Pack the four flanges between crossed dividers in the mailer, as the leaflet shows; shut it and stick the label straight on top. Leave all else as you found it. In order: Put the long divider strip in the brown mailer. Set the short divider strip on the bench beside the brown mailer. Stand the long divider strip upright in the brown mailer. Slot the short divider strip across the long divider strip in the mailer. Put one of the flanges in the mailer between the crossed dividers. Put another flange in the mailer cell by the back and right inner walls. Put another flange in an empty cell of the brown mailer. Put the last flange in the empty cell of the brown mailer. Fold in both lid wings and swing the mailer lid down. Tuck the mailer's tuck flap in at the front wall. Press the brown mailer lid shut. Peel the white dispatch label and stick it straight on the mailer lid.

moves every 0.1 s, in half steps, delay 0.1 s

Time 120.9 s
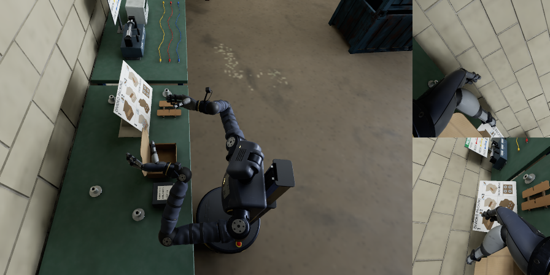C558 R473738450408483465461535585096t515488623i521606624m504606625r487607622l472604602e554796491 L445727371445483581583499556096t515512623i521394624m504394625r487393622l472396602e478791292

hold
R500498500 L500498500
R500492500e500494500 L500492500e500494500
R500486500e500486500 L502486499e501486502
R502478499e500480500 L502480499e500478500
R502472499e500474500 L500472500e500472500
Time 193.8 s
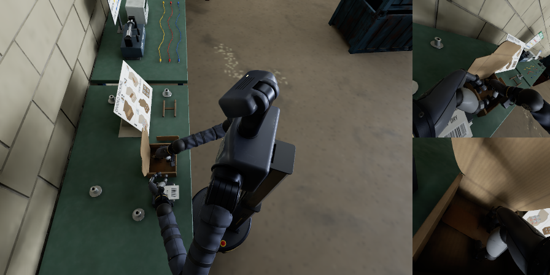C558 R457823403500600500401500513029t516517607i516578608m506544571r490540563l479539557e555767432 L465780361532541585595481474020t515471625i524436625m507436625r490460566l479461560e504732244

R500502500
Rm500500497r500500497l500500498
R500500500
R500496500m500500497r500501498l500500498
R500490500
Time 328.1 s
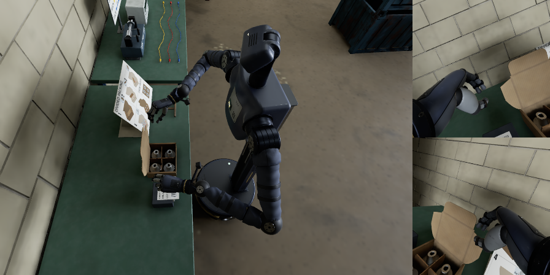C558 R450755431464577447419446477022t515529624i524566625m506566625r490540566l479539560e522734534 L462761349441575529580559511019t515468623i524434624m506436624r490460565l479461559e578736296

R483492501498528478500e472516474 L456500519513482472500t500497500i500501500m500501500r500499499l500500499
R482498504498530478500e473520468 L459498525515482473500t500505501i500500501m500497501r500500501l500500501
R482502504500530480500 L459498529515482473500
R484510505500530480500 L459500532516482472500e424518529
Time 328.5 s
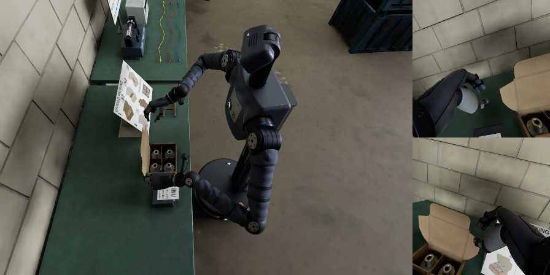C558 R446754432467581453408460496024t515528624i524566625m506566625r490540566l479539560e517739528 L454762354453583531588540528020t515469624i524433625m506435625r490460565l479461559e562739300

R482516509497530480500 L460506534516484472500
R480524510496530478500 L461516531516484475500
R480530510496530478500 L462522530514486476500
R479536509494528477500 L472520522512488480500
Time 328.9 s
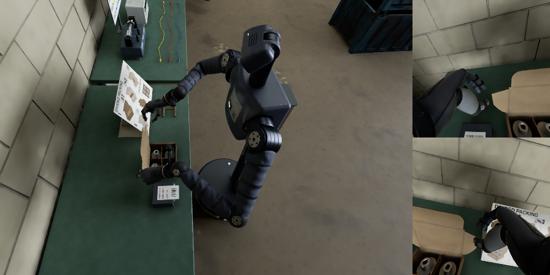C558 R442758434470585458405475518024t515528624i524566625m506566625r490540566l479539560e514744520 L446764361466587536589518542024t515472624i524434626m506434625r490460566l478461559e547743308

R481540508493524478500 L484514515507492487500
R484534505494518482500 L493508508
R490524503496512488500 L498500501502500499500
R496512501 L502498499
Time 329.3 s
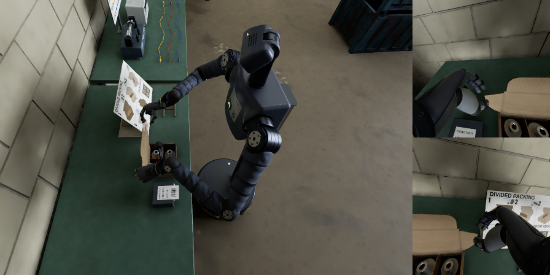C558 R439765435475587458406489533024t515528624i524566625m506566625r490540566l479539560e513747516 L442767364471588539588508547024t515472624i524434626m506434625r490460566l478461559e543745311

hold
hold
hold
R497516492t500502500 L496516508t500499500i500502499
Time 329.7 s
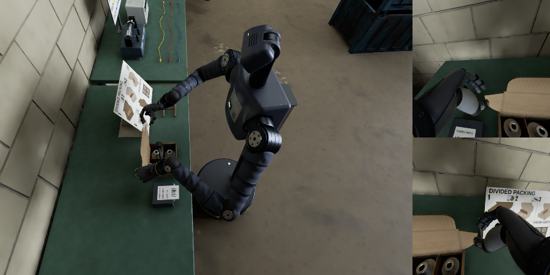C558 R438767436476587458407492535024t515528624i524566625m506566625r490540566l479539560e513748515 L442767364471587539588508546024t515473624i524434626m506434625r490460566l478461559e543744311

R493532485501498502500t501507498i500497499m500497499r500500499l500500499 L491532515500502503500t500493499i500505499m500503500r500500499l501500499
R491536482t500502500i500499500m500499500r499500500l500500499e500508487 L490538516t500499500i500502500m501500500r500499500l501500500
R492530486t500506498i499497499m500497499r500500499e500506490 L490530513t500493498i500504499m500503499r500500499l500500499
R494516492t501510497i499495499m500495498r500500497l501500497 L495518509t500501500i500500501m500502500r500500501l500500501
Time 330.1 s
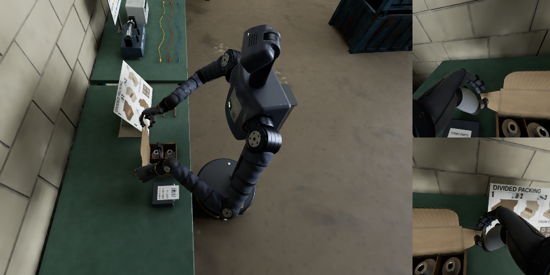C558 R436773433476588458407491534018t516532623i524565625m506565625r490540566l479539559e514749512 L441773366471587539589509546018t515469624i524437625m506435625r490460565l479461559e543747313

R499506498t500499501i500499501m500499501r500500501l500500501 Lt500496499i500502499r500500499l500501500
Rt500499501i500501501m500500501r500500501l500500501 Lt501492498i499504499m500504499r500500497l500500498
Rt499493503i501502501 Lt500502501i500499500m500500501r500500501l500500501
Rt499500501i500496500m500497500 Lt500501501i500501500m500501500r500500501l500499500
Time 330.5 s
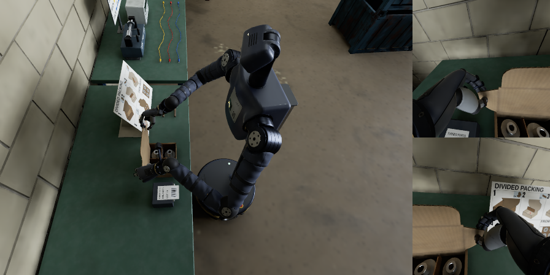C558 R436774432476588458407491534015t515533624i523564625m506563625r490540566l478539559e513750511 L440774367471587539588509546009t516463622i523440624m506439624r490460564l478461558e543748315

R500500500t500503501m500496500 Lt499503502i501502501m500503501r500500502l500500502
Rt500505500i500495500m500496500 Lt500499501m500505500
Rt500505500i500495500m500496500 Lt500497500i500503500
Rt500505500i500495500m500496500 Lt500496500i500505500m500505500
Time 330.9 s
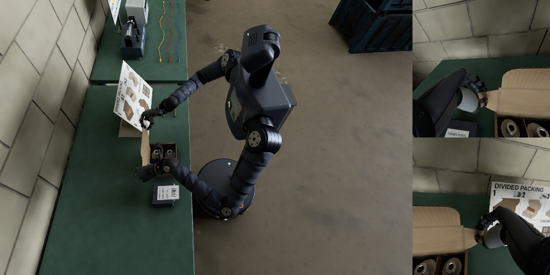C558 R436774432476588458407491534007t515536625i524558625m506559625r490540566l478539559e514750511 L440774367471587539588509546009t515466624i524442625m506442625r490460566l478461560e543748315

Rt500505500i500495500m500496500 Lt500496500i500505500m500505500
Rt500500499i500494500m500501500 Lm500501500
Rt500503498i500499499m500499499 Lt500501500i500504500m500501499
Rt501507497i499498498m500496498r500500499l501500499 Lt500496498i499501499m500503498l501500499
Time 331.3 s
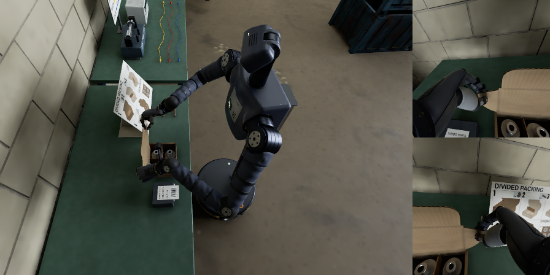C558 R436774432476588458407491534003t515538624i524552626m506559625r490540566l478539559e514750511 L440774367471587539589509546003t515463624i524447625m506443626r490460566l478461560e543748315

Rt501512497i499498498m500493498r500500497l501500497 Lt501492497i499503498m500506497r500500497l501500497
R502500499500502500500t501512497i499497499m500494498 L500500500499498498500t501489496i499503498m500507497
R510498500500514497500m499494497r500500497 L510500503501488494500t501491497r500500497
R519500498501526492500i499496499m499493497r500500497l501500497 L518498504500476490500r500500497l501500497
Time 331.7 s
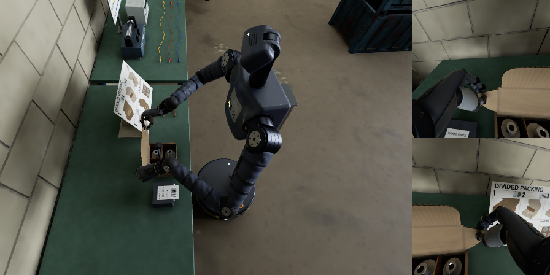C558 R437774432475588459408492538000t515540624i523553625m507558626r490540563l479539557e514751510 L441774367471588538587507549000t515461623i523448624m507444625r490460563l479461557e543748316

R525500496500530490500i499496498 L524498504503472488500
R525500493499530488500r500500497 L523500507505470486500r500500497
R525500493497532490500t503510497i500497499m499492496r500501497l500500498 L523500510507470487500m499507497r500500497l500500498e491514527
R525502490494532489500 L524500514509470488500e491514527
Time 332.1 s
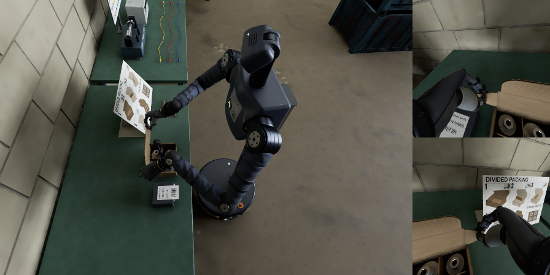C558 R442774432473589464419499558000t513540624i523552624m506559626r490540560l479539554e515756501 L445775368471589535575498566000t513461623i523449624m507443626r490460560l479461554e542752321

R526502487493530491500 L524502517511472491500
R526504485491530492500i499498499m500490495r500501498l500501499e507516457 L524504517514472492500t505493498i499501500m499509496r500499498l500499498
R526506482488530494500e512516460 L525504519518472496500
R528506481485530497500e519518462 L524506521518472501500
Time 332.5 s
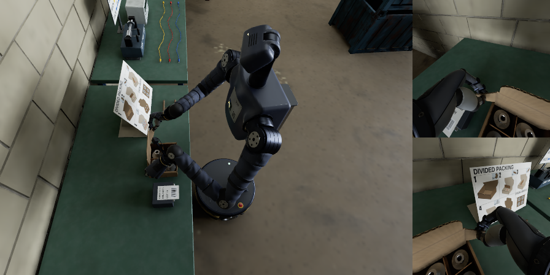C558 R446775430470589465432506573000t513542624i523553625m506559626r490541558l479540552e516759494 L449775370469588536561489579000t513460623i523448624m507443626r490460558l479460552e542754326

R528508481483528501500t505507497i499496498r499501499l500501499 L524508524521474504500t506494498i499503498r499499499l500499499
R525510480481526502500 L523510523522476506500
R524510481481526505500 L523512523522476508500
R522512483481526505500i499494498m499495498r500501499l500501499 L522512521521476511500i499505498m499505498r500498499l500499500
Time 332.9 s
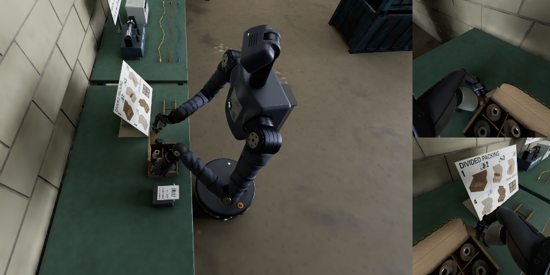C558 R451776427462584461448516584000t515541624i523554625m506556624r490542557l478541551e521763487 L454776374458581542545479587000t515461623i523447624m507446625r490459557l478459551e547759331

R521512481481524508500 L519514521521478514500
R521514481480522510500 L518514519521480517500
R522516483480518513500 L520518520519482521500
R523520484481514518500t502510497i499495499r500501500 L522522518517486522500t501491497m500503498e560514512
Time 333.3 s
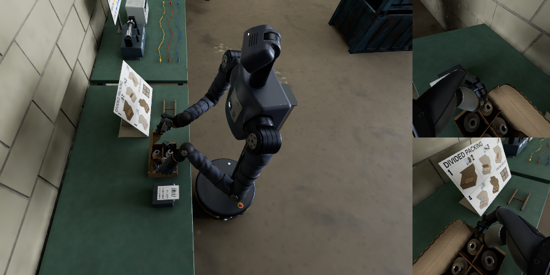C558 R455778423448574457464526590000t516540624i524555625m506555624r490543556l478542551e532767482 L458778377440567544533470589002t517463624i523446624m506446624r490457556l478458551e560765338

R526526487485512520500 L526528517514488525500e566510507
R527530489486510521500 L528532516511490530500
R527534492490506523500t501511496m500497499e543502525 L528536513507494532500t500490497i500505499m500504500
R526538495494502525500e537498532 L527540512503500533500
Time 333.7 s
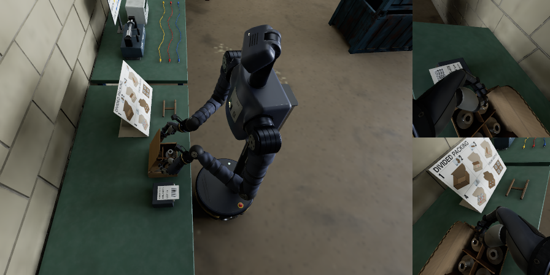C558 R460782422435562456467529590001t516539624i524555626m506555624r490543556l478542551e540768484 L463782379426552543531470590003t517463624i523446625m506445624r490457556l478458551e570766339

R524542499499496524500e533496535 L525544509498504532500
R523542500503490523500 L522544506493508531500e564496513
R520538502510488520500 L521542501487512525500t499490497i498505498m499505498e557498524
R517534505518488516500 L519538498482512519500
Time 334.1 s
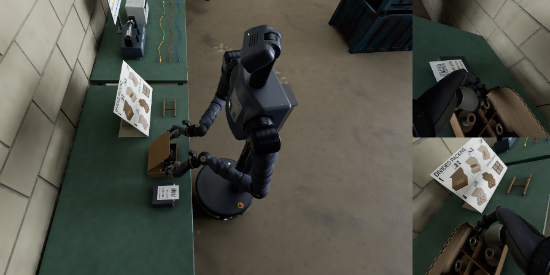C558 R466790423425549456460520589001t516540624i524556626m506556624r490543556l478542551e547767492 L468790379416534543540483590002t517463624i524447625m507445626r490457556l478458551e588765343

R508522501513490510500 L511526501486508511500
hold
hold
hold
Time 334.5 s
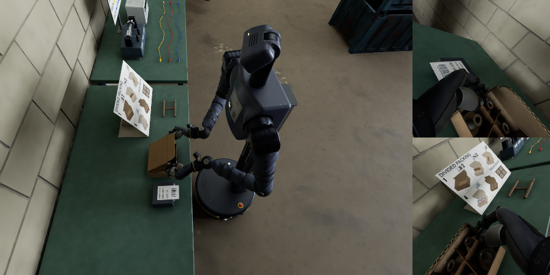C558 R467792424424548456456512589001t515540624i524556626m506556624r490543556l478542551e548767494 L470792378416532543543491590002t516463624i523446625m506445626r490457556l478458551e590765344

R499500498500500500500
hold
Rt501509497i498491496
hold
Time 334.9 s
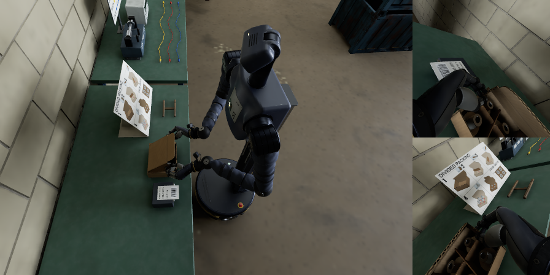C558 R467792424424548457457512589000t515540624i524555625m506555624r490543556l478542551e548767494 L470792378416532543543491590002t516463624i523446625m506445625r490457556l478458551e590765344

R500500500500500500500i498493497m500497499
hold
Rt502510497i498492497 Lt499490497i499506498m500503498
hold
R499500498t501507498i499494498m500498499
R499502496499498498500t500502500i499498500m500499500
R499502493499496498500t500499500i500501500m500501500
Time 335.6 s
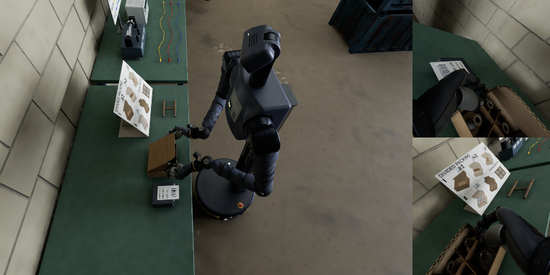C558 R467792424424548457457512590001t515540624i524555625m506555625r490543556l478542551e548767493 L470792378416532543543491590002t516463624i524446625m506445625r490457556l478458551e590765344

Rt500498500i500502500m500502500
Rt500497499i500503499m500504499
Rt500495500i500504500m500505500
Rt500486500i501513499m500515500r500500503l500499501
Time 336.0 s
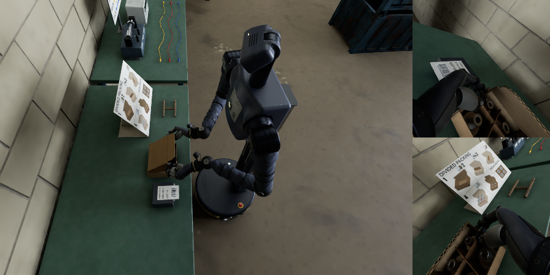C558 R467793424424548456456513589008t515536624i524560625m506559624r490543556l478542551e548767494 L470792378416532543543491590002t516463624i524446625m506445625r490457556l478458551e590765344

Rt500479500i501523498m500524500r500498506l501498505
Rt500480500i499522499m500520500r500496506l500498504
Ri499512500m500510500r500498505l501499506
Ri499502501m500501501r500500503
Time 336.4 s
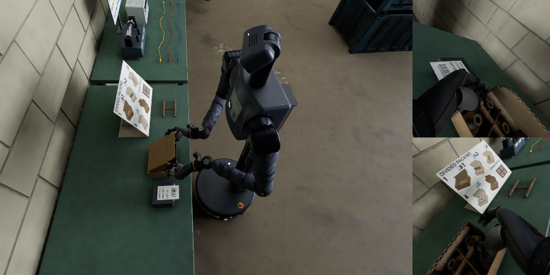C558 R467793423425548455456513589052t515515624i524583625m506581625r490540562l478540555e548767494 L470792378416532543543491590002t516463624i524446625m506445625r490457556l478458551e590765344

Ri500498501r500501503l501499504
Rr500500502l500500502
hold
R501498502r500499501l500500501
R504496505 Lt498490497m500502500
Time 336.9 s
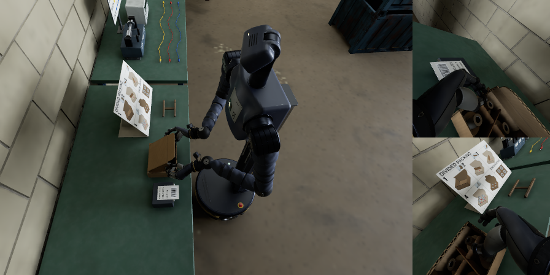C558 R467792424425548455456513589052t515513624i524581626m506580625r490540565l478539559e548767494 L470792378416532543543491590002t516463624i524446625m506445625r490457556l478458551e590765344

R511494507
R518488514502498499500
R525480519502494499500
R520476525505486496500
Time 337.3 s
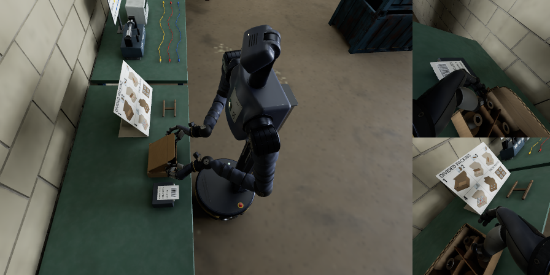C558 R470790425425549455455512588052t515513624i524581626m506580625r490540566l479539560e549766496 L470792378416532543543491590002t515463624i524446625m506445626r490457556l478458551e590765344

R511478527506478495500
R500478526508472494500e477470571
R494478525508468491500
R491476525509466493500
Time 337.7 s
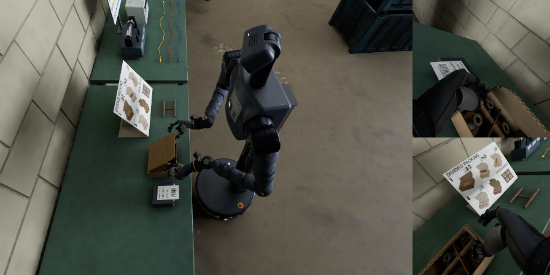C558 R473786430436554446441510580052t515513624i524581626m506580625r490540566l479539560e549762508 L470792378416532543543491590002t515463624i524446625m506445626r490457556l478458551e590765344

R489476524508466494500
R484476522508466494500
R480476520509464495500
R475478520509464495500e447434562
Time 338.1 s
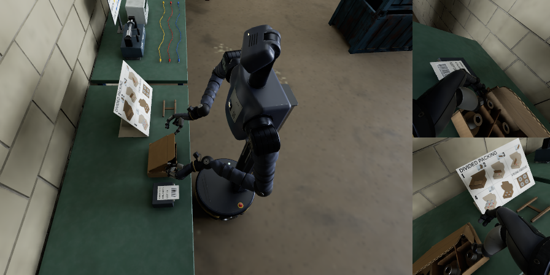C558 R471780435457562434421509560052t515513624i524581626m506580625r490540566l479539560e539749526 L470792378416532543543491590002t515463624i524446625m506445626r490457556l478458551e590765344

R470478516510466497500e445436553
R460478511512466499500e447440539
R453474501512468503500e449450525
R450470488515470509500
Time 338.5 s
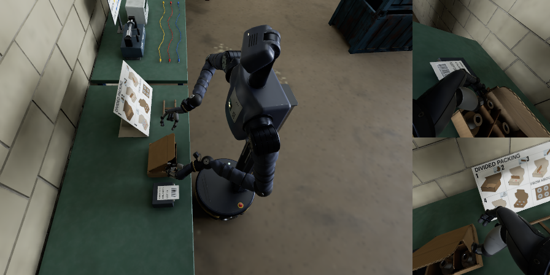C558 R463775437474568431408505540052t515513624i524581626m506580625r490540566l479539560e527736535 L470792378416532543543491590002t515463624i524446625m506445626r490457556l478458551e590765344

R456468476517472512500
R472462458521476514500
R490460445521480517500
R511460436522482518500
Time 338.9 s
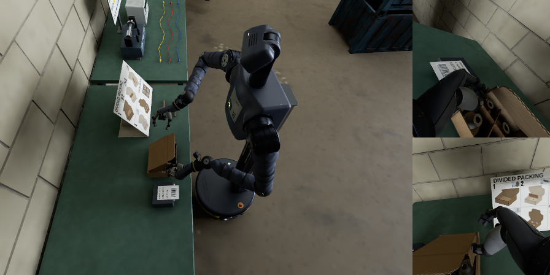C558 R457769431479574436403493524052t515513624i524581626m506580625r490540566l479539560e519735533 L470792378416532543543491590002t515463624i524446625m506445626r490457556l478458551e590765344

R524462430523482520500e458530446 Li498507497
R533466428524478517500e457526442
R534472430522476516500e458520444
R529482437520474512500
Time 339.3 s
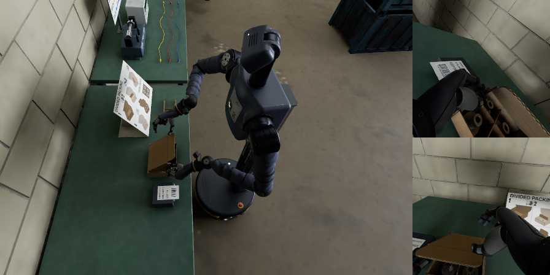C558 R463761415477582447403476504052t515513624i524581626m506580625r490540566l479539560e509742519 L470792378416532543543491590002t515463624i523447625m506445626r490457556l478458551e590765344

R524490443519472511500
R518496448517470509500
R510500451517470509500
R504504453516470508500
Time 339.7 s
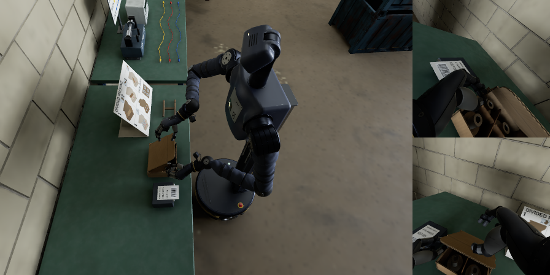C558 R468760403481587455407469480052t515513624i524581626m506580625r490540566l479539560e501742510 L470792378416532543543491590002t515463624i523447625m506445626r490457556l478458551e590765344

R501508456515470506500
R498514466514474505500
R499518476510480503500e477486487
R500522487504490502500e491494495
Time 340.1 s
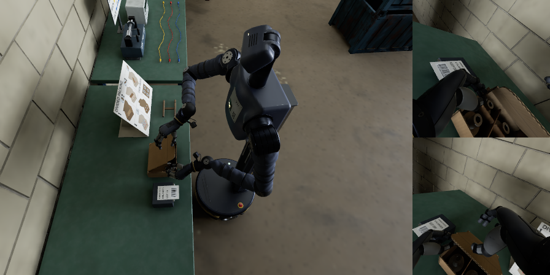C558 R468762396486591460413469461052t515513624i524581626m506580625r490540566l479539560e497740506 L470792378416532543543491590002t515463624i523447625m506445626r490457556l478458551e590765344

R502526496
R510530500500500497500
R514528502502500496500
R517532502503500495500
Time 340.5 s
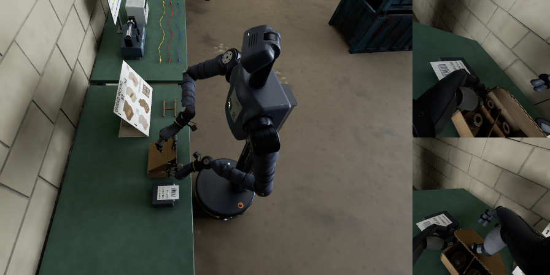C558 R470769395487591461414470458051t515515624i524581626m506580625r490540566l479539560e497741505 L470793379416533543543491590002t514463624i523447625m506445626r490457556l478458551e590765344

R513536500503500495500 Lt501489496i499506498m500501499
R507540499504500492500
R500544500505500491500t500496501
R494544499505500491500
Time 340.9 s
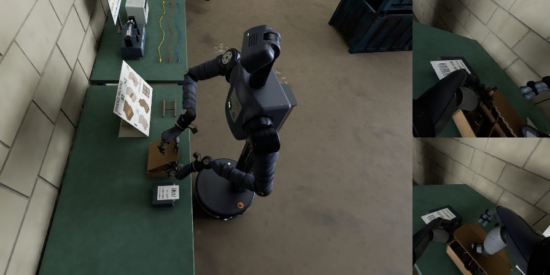C558 R472774395492593463413475457050t515516624i524581626m506580625r490540566l479539560e498743505 L470793379416533543543491590002t513463624i523446625m506445625r490457556l478458551e590765344

R490540500505500491500t499496501
R490532500502500493500t499496500 L500496500t503490497
R493522501502502496500
Rt498497500
